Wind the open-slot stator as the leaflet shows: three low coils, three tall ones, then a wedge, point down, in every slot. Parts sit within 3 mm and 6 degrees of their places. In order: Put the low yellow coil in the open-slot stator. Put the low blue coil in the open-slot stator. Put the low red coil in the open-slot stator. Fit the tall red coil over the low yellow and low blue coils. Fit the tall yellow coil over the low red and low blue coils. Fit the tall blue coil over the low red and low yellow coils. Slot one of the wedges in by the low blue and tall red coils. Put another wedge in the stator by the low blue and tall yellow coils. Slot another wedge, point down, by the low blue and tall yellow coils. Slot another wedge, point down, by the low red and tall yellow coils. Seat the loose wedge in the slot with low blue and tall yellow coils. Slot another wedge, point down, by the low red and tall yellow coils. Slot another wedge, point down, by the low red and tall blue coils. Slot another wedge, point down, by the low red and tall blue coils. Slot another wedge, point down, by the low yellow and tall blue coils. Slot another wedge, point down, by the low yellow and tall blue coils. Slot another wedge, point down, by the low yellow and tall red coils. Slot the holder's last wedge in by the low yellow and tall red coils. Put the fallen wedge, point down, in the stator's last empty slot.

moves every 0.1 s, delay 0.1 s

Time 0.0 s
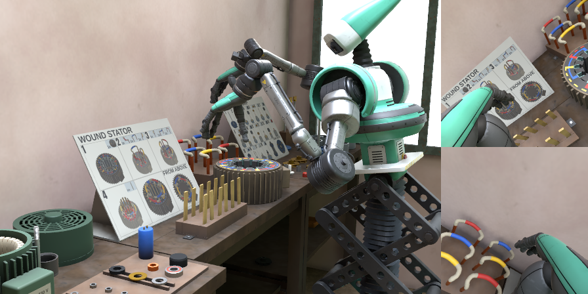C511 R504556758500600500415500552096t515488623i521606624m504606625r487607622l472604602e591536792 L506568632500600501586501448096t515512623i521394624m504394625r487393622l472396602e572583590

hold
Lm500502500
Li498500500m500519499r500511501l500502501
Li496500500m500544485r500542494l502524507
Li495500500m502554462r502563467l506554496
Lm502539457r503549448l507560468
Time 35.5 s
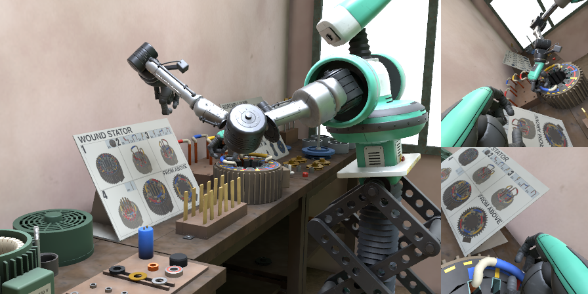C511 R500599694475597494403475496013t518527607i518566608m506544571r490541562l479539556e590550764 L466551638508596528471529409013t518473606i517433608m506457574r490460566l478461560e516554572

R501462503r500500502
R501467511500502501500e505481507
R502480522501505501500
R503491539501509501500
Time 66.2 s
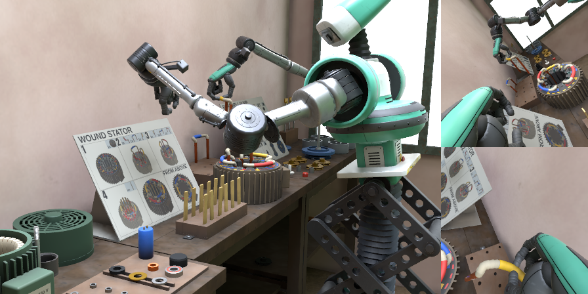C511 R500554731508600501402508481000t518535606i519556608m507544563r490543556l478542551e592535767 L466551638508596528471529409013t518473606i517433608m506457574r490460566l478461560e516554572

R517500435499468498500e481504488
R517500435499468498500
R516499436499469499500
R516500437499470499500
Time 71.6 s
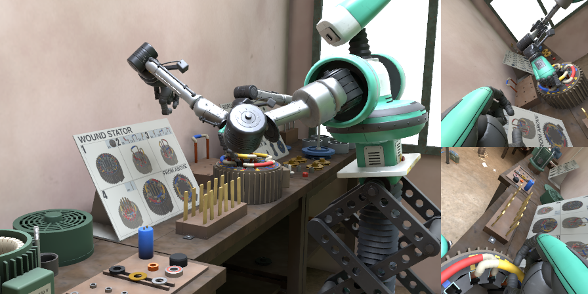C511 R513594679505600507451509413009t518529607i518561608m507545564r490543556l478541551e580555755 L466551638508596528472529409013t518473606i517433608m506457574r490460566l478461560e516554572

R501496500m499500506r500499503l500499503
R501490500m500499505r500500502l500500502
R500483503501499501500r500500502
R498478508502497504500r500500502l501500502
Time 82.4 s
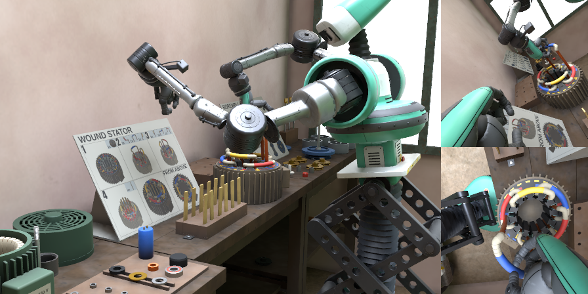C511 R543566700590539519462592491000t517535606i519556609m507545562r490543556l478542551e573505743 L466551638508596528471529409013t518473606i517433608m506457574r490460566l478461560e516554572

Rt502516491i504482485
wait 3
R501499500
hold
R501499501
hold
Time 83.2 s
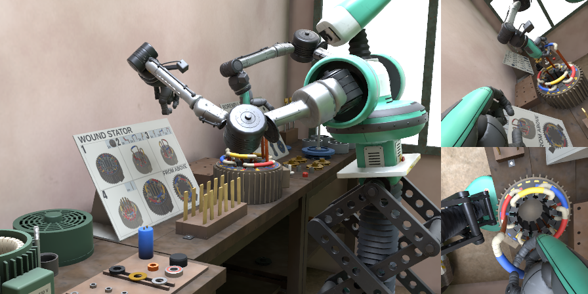C511 R543566700590539519462592491000t517535606i519556609m507545562r490543556l478542551e573504743 L466551638508596528471529409013t518473606i517433608m506457574r490460566l478461560e516554572

hold
hold
R500500500501500501500
R500500500502501504500
R501501499503502505500
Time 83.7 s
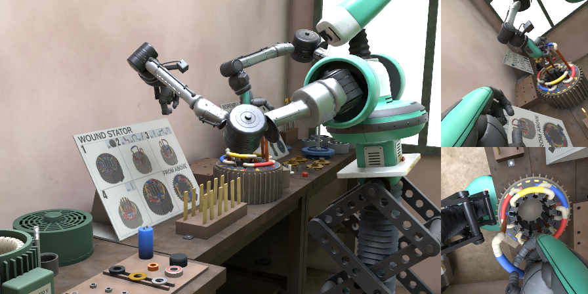C511 R543566700590539519462592491000t517535606i519556609m507545562r490543556l478542551e574504743 L466551638508596528471529409013t518473606i517433608m506457574r490460566l478461560e516554572

R501502499503502505500
R501504500
R500505500500500502500
R500505500500500501500 L500500500
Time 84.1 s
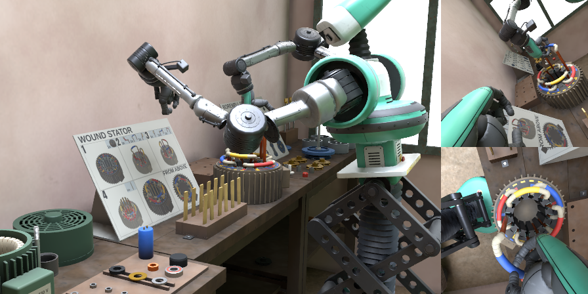C511 R543567700588544518456590495000t517535606i519556609m507545562r490543556l478542551e575503744 L466551638508596528471529409013t518473606i517433608m506457574r490460566l478461560e516554572

R500505500
R501505500
R501505500
R500505500
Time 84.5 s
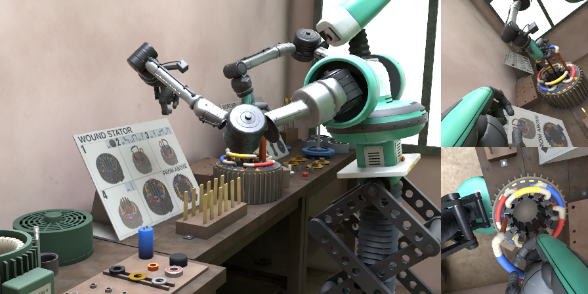C511 R543570700588544519456590495000t517535606i519556609m507545562r490543556l478542551e574504744 L466551638508596528472529409013t518473606i517433608m506457574r490460566l478461560e516554572

R500505500
R500504500
hold
hold
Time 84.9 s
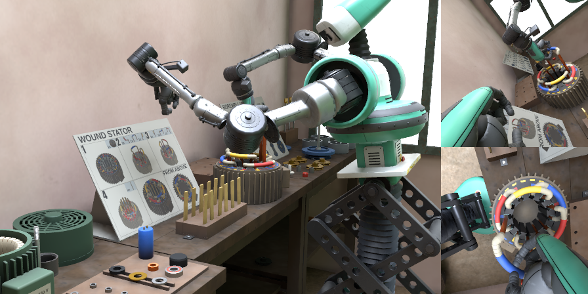C511 R543572700588544518456590495000t517535606i519556609m507545562r490543556l478542551e574505744 L466551638508596528472529409013t518473606i517433608m506457574r490460566l478461560e516554572

hold
R500504499
R500510499t503516492i505481484e498501498
R500520500
R500528500
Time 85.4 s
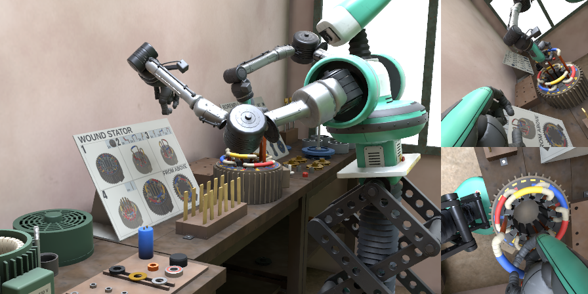C511 R543574700588544519456590495000t517535606i519556609m507545562r490543556l478542551e573505744 L466551638508596528471529409013t518473606i517433608m506457574r490460566l478461560e516554572

R501533500
R500532499
R500525499e496517503
R501516499t502512494i504485488e497517504
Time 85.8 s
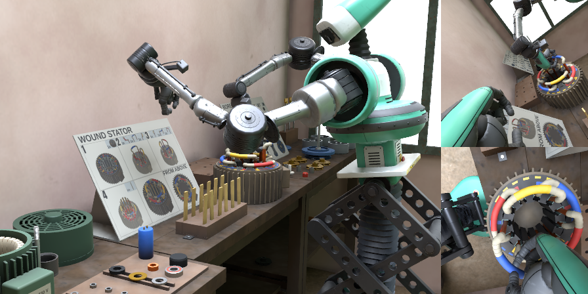C511 R543587700588544518456590495000t517535606i518556609m507545562r490543556l478542551e571511744 L466551638508596528472529409013t518473606i517433608m506457574r490460566l478461560e516554572

R501508500t500504499i501494497
Rt500499500i500501500
Rt500499500i500501500
Rt500498500i500501499
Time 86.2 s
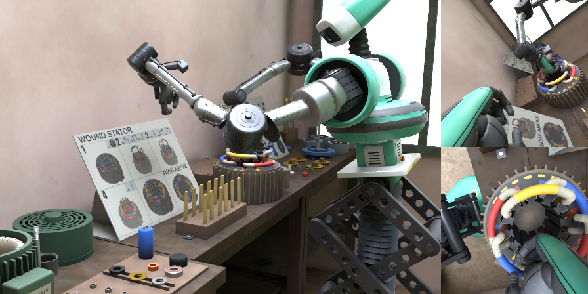C511 R543591699588544518456590495001t517534606i518557609m507545562r490543556l478542551e570516745 L466551638508596528471529409013t518473606i517433608m506457574r490460566l478461560e516554572

Rt500497501i500501499
Rt500494501i499506499m500500502r500499501l500499501
Rt500494500i499509498m500499506r500497503l501498503
Rt500497500i499508498m500499508r500498506l501498505
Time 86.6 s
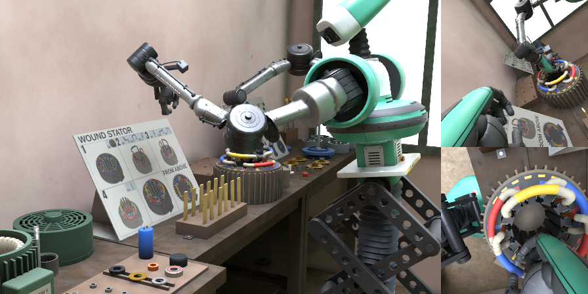C511 R543591699588544518456590495008t517530607i518562609m507545563r490542556l478541551e570516745 L466551638508596528472529409013t518473606i517433608m506457574r490460566l478461560e516554572

R500500500t501500500i500504499m500499507r500499504
R496498499i500499500m500500505r500500503
R492496498m500500503r500500502l500500502
R486491497m500500502r500500502
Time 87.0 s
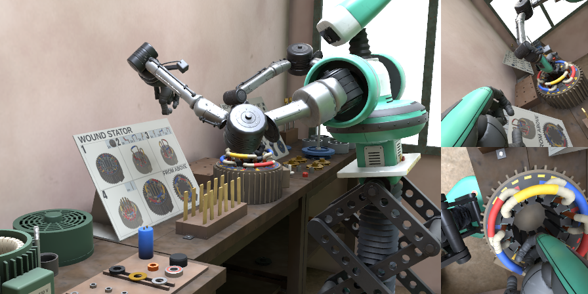C511 R542591699588544518456589495013t517528607i517569607m507543572r490540562l479539556e570516744 L466551638508596528471529409013t518473606i517433608m506457574r490460566l478461560e516554572

R480486496r500500502l500500502
R482478496r500500502l500500502
R491469498r500500502
R498469499e504484498
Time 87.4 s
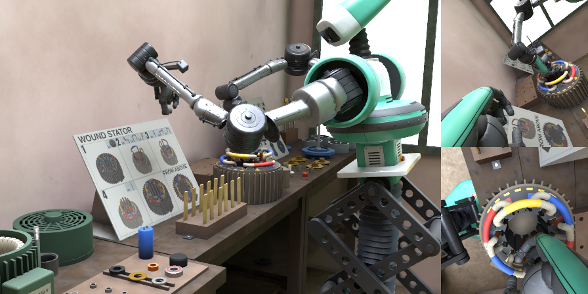C511 R536586698588544518456589495012t518528607i517567607m507543574r490540564l479539558e567516740 L466551638508596528472529409013t518473606i517433608m506457574r490460566l478461560e516554572

R501477500
R501488500
R500495500
hold
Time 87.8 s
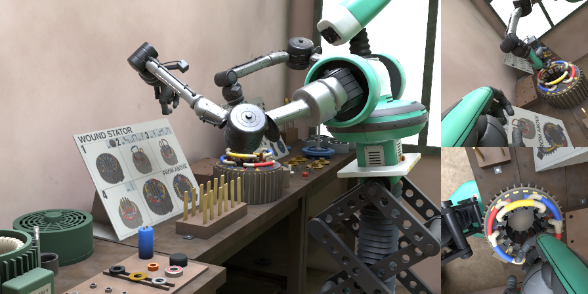C511 R535576698587545518455589495012t518528607i517567607m507543574r490540565l478539559e568511740 L466551638508596528471529409013t518473606i517433608m506457574r490460566l478461560e516553572

hold
hold
B496498504
B487492516
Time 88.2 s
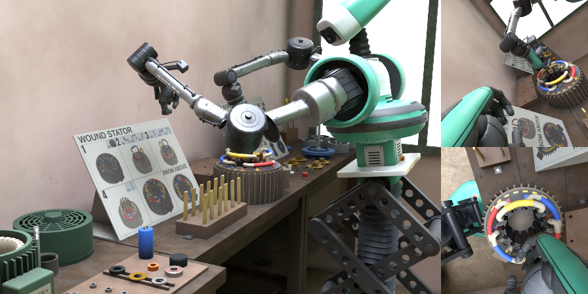C511 R535576698588544518456589495012t518528607i517567607m507543574r490540565l478539559e568511740 L466551638508596528472529409013t518473606i517433608m506457574r490460566l478461560e516554572

B475483531
B464476543
B456471552
B453468556
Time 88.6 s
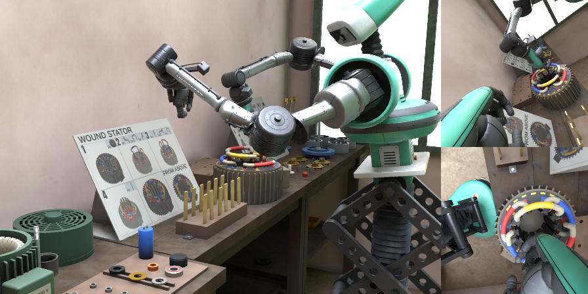C511 R544576691586544527457590491012t518528607i517567607m507543574r490540565l478539559e572511737 L480552625506596528480529406013t518473606i517433608m506457574r490460566l478461560e533553566

R501500501 B454469556
B460473549
B468479538
B480487524
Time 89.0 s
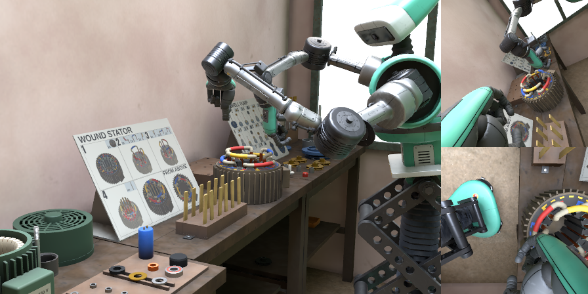C511 R561575684580545539458589485012t518528607i517567607m507543574r490540565l478539559e581511733 L508551609501596529494529404013t518473606i517433608m506457574r490460566l478461560e568554557

hold
hold
hold
hold
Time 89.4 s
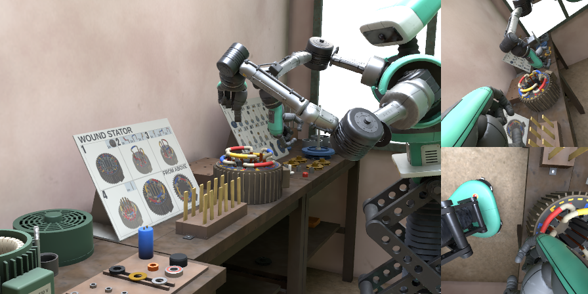C511 R563576682579544542459589484012t518528607i517567607m507543574r490540565l478539559e584511732 L512551606500596529497529404013t518473606i517433608m506457574r490460566l478461560e578554556

hold
hold
hold
hold
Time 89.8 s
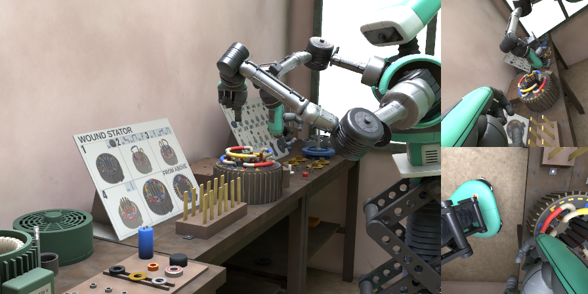C511 R563576682579545541458589483012t518528607i517567607m507543574r490540565l478539559e584511732 L513551606500596529497529404013t518473606i517433608m506457574r490460566l478461560e578553556

hold
hold
R501492502 L501501503500498500500
R500486506502501501500 L499505507499495500500
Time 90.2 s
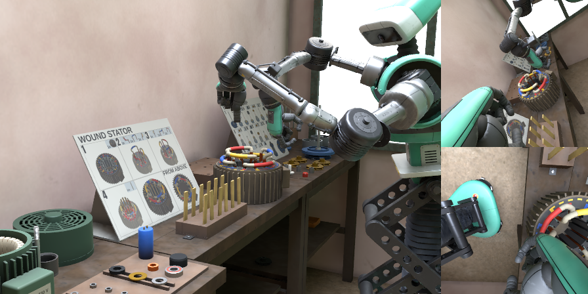C511 R563576682579544541459590484012t518528607i517567607m507543574r490540565l478539559e584511732 L512551606500596529497529404013t518473606i517433608m506457574r490460566l478461560e578554556

R499484517505503504500 L496513516498487500500
R498485531509505506500 L493522526496478500500t500497500i501503499
R497486546512507510500e517480523 L491531538495469499500t500498500
R497488557514508513500e523477528 L489537546494463499500t500492498i501508497m500500498r500499498l501500498
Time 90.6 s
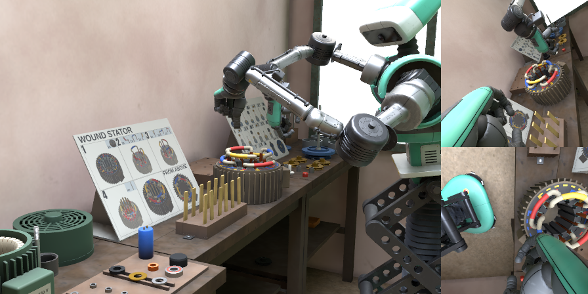C511 R562569691579546541452588494012t518528607i517567607m507543574r490540565l478539559e586507736 L510558614495597524519525405010t518471606i518435608m506457574r490460566l478461560e581556554

R497488563514509516500e528479533 L488540550494460498500t500499500i499500500m500500501r500500501l501500500
R496488564513509518500e532482535 L488540550495460498500t500496499i500504499m500500499r500500499l500500499
R496487565511509520500e537485537 L488540549496462498500t500502501i500498501m500500501r500500501l500500501
R497487565508509521500e542489539 L488539545497465498500t500499500i500503500
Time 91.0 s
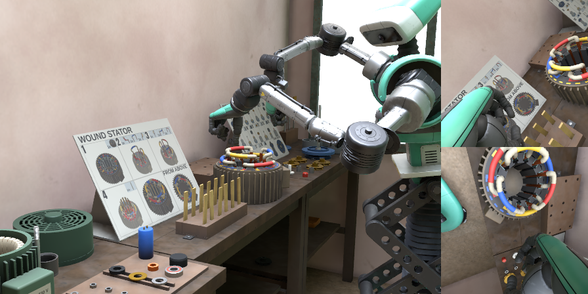C511 R560565717572556541434573516012t518528607i517567607m507543574r490540565l478539559e598498750 L505575633490599512567515428004t518467605i518439606m506457573r490460565l479461559e583561555

R497487565505509522500e546496541 L491540535498472499500t500502501i500498501
R497487565503509523500e550503541 L494540524498480500500
R498487565500509523500e552518543 L498532512499490500500
R498487565498508523500e553532543 L500520504500496500500
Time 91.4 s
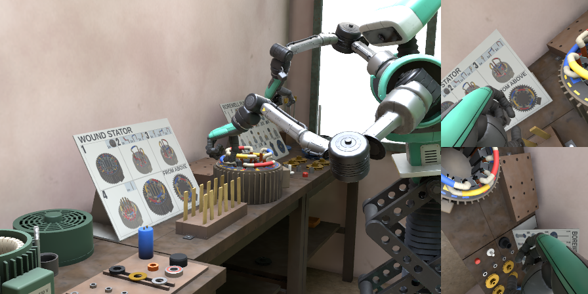C511 R558560744556575535418548530012t518528607i517567607m507543574r490540565l478539559e616496766 L501591646490599505589511455006t518468606i518438607m506457574r490460566l479461560e578569567

R498486566495508523500e552542538 L499508500
R498487566492509522500
R499488567489509520500
R498488566487509519500
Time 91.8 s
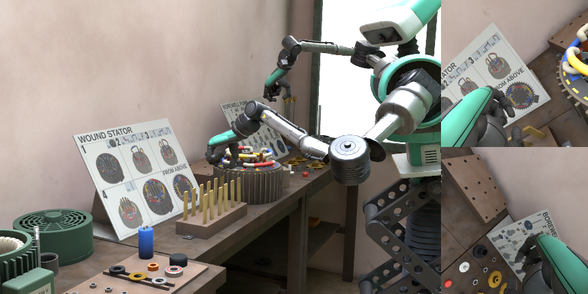C511 R556556770533592521411524538012t518528607i517567607m507543574r490540565l478539559e638511782 L501595646490599505589512456007t518469606i518437607m506457574r490460566l479461560e578571568

R498489562486508517500
R498491555486507513500
R499493539489505509500
R499495524494503505500 L500500500
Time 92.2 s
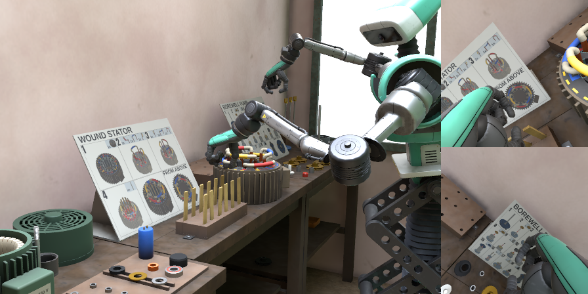C511 R554552794514599499411513544012t518528607i517567607m507543574r490540565l478539559e651523786 L501595646490599505589512456007t518469606i518437607m506457574r490460566l479461560e578571568

R499498510498501502500
R499499503499500501500
hold
hold
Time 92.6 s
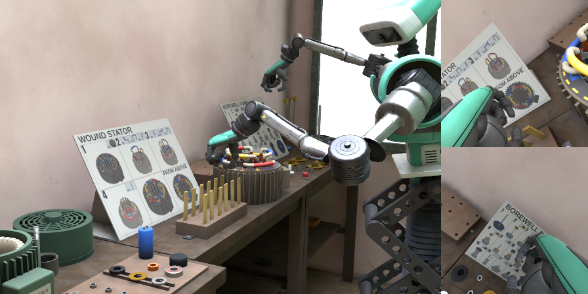C511 R554551798511599494412512545012t518528607i517567607m507543574r490540565l478539559e652524786 L501595646490599505589512456007t518469606i518437607m506457574r490460566l479461560e578571568

hold
L503505501500502500500
L505512502500503500500
L503519502
L500521502
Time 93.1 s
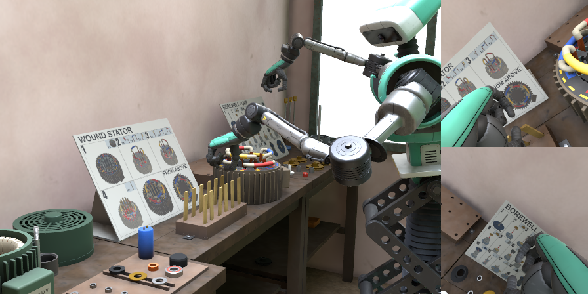C511 R554551798511599494412512545012t518528607i517567607m507543574r490540565l478539559e652524786 L502597647490599505588511454007t518469606i518437607m506457574r490460566l479461560e579572567

L499515501
L500507500t500497500i500502500
Lt500495500i500505500
L500501500
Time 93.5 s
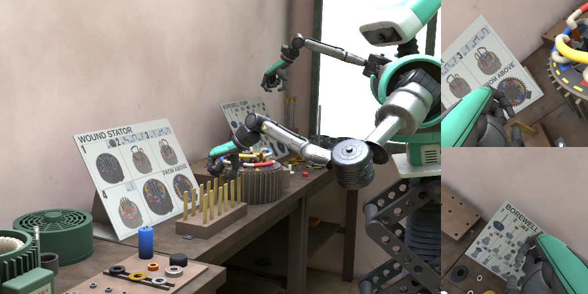C511 R554551798511599494412512545012t518528607i517567607m507543574r490540565l478539559e652524786 L502603647490599506588511454006t518468606i518438608m506457574r490460566l479461560e581574568

Li501505500
Li501505500
Lt500499500i501505500
Lt500498500i500505500
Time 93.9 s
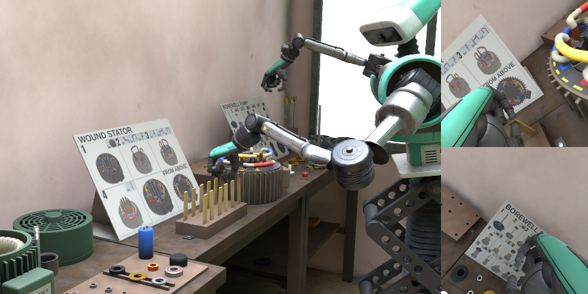C511 R554551798511599494412512545012t518528607i517567607m507543574r490540565l478539559e652524786 L502604647490599506588512454000t518464606i519444608m506457574r490460566l479461560e581574568

Lt500497500
Lt500500499i500501499
Lt501498497i501503497m500500497r500500497l500500498
Ll501500497
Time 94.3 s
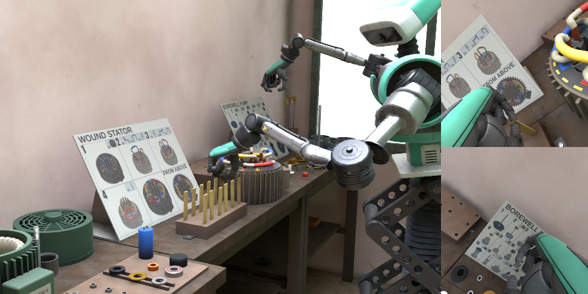C511 R554551798511599494412512545012t518528607i517567607m507543574r490540565l478539559e652524786 L502604647490599506588512454000t517463607i519447608m506457574r490460566l479461560e581574568

Lt500496498i500504498m500500497r500500497
Lt500496499i500503499m500500497r500500497l501499497
Lm500500497
Lm500500497r500500497l500500498
